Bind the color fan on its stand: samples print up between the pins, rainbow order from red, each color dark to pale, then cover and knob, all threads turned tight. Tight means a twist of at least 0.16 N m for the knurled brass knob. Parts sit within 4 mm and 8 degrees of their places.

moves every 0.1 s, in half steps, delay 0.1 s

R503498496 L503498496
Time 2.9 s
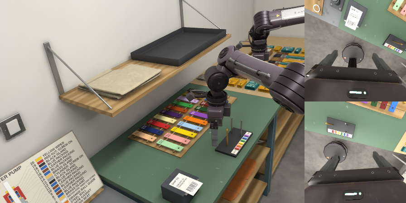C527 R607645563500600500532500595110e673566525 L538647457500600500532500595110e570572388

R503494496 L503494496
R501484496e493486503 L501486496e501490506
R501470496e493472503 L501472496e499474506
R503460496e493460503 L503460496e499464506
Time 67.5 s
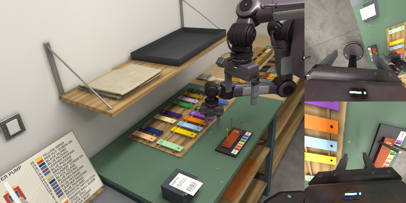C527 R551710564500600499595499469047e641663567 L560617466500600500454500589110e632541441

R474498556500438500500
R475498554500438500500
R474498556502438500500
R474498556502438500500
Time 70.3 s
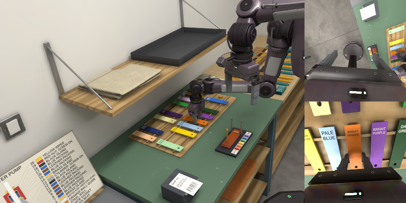C527 R536721596500600501561499579039e621663570 L560617466500600500454500589110e632541441

hold
R504498499500500500500
R502482498
R503456496500502500500
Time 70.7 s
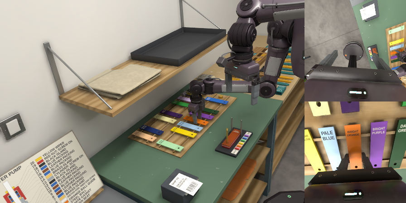C527 R536721596500600500561500579039e622663569 L560617466500600500454500589110e632541441

R509440486500510500500
R523438468500524500500e508502471
R535436450500540500500
R544432435498554500500
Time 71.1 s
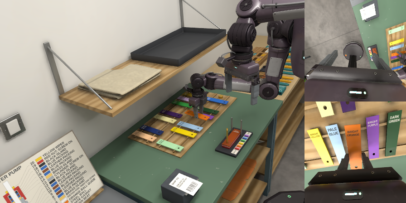C527 R539708592500600501571500570039e623663565 L560617466500600500454500589110e632541441

R549434428498560500500
R552440427500562500500
R552452427500562500500
R551466429498562500500
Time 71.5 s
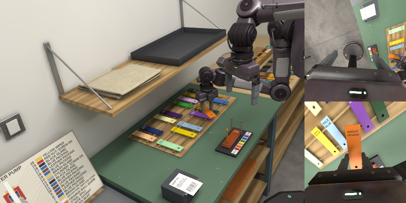C527 R549694576499600501595501531039e634664559 L561617466500600500454500589110e632541441

R552482427498562498500
R550492426500562498500
R550498426500562500500e542494525
R552500427498562502500
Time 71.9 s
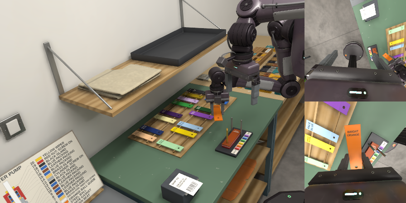C527 R559691560500600501599500484039e645663564 L560617466500600500454500589110e632541441

R549500430498558500500
R543500437500552500500
R534504454500540500500
R520512473498526500500
